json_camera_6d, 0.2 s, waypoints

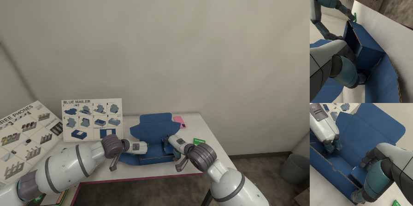R 96 278 689, -13 65 75, -38 -73 57, 76, tips 22 9 153, 31 105 154, 6 105 154. L -91 295 749, -3 36 93, -100 5 -6, 0, tips 20 -49 152, 28 -67 154, 6 -65 154. Base. Head -1 31. Camera 675, 0 -86 -52
{"right": {"position": [0.096, 0.278, 0.689], "rotation": [-0.916, 0.211, -0.341, -0.380, -0.726, 0.573], "gripper": 0.076, "thumb": [0.022, 0.009, 0.153], "index": [0.031, 0.105, 0.154], "middle": [0.006, 0.105, 0.154]}, "left": {"position": [-0.091, 0.295, 0.749], "rotation": [0.066, 0.932, -0.356, -0.997, 0.049, -0.056], "gripper": 0.000, "thumb": [0.020, -0.049, 0.152], "index": [0.028, -0.067, 0.154], "middle": [0.006, -0.065, 0.154]}, "base": [0.000, 0.000, 0.000], "head": [-0.012, 0.544]}

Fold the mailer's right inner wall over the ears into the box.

{"right": {"position": [0.093, 0.283, 0.694], "rotation": [-0.889, 0.233, -0.395, -0.444, -0.652, 0.615], "gripper": 0.082, "thumb": [0.022, 0.006, 0.153], "index": [0.030, 0.111, 0.154], "middle": [0.006, 0.110, 0.154]}, "left": {"position": [-0.092, 0.305, 0.756], "rotation": [0.061, 0.927, -0.370, -0.997, 0.042, -0.058], "gripper": 0.000, "thumb": [0.024, -0.072, 0.143], "index": [0.029, -0.051, 0.147], "middle": [0.006, -0.059, 0.150]}, "base": [0.000, 0.000, 0.000], "head": [-0.012, 0.544]}
